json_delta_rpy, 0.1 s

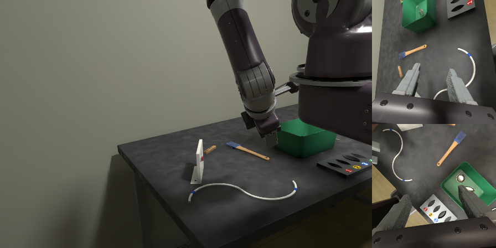R 420 -123 277, 17 33 -93, 88 -47 -1, 94. L 338 105 175, 48 -49 -72, -80 9 -59, 54. Camera -246 537 430, 90 -32 -30, -36 -93 -7

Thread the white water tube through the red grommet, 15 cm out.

{"left": {"position": {"x": -8.4, "y": -9.3, "z": -7.2}, "rotation": {"roll": -3.9, "pitch": 6.4, "yaw": 5.6}}}
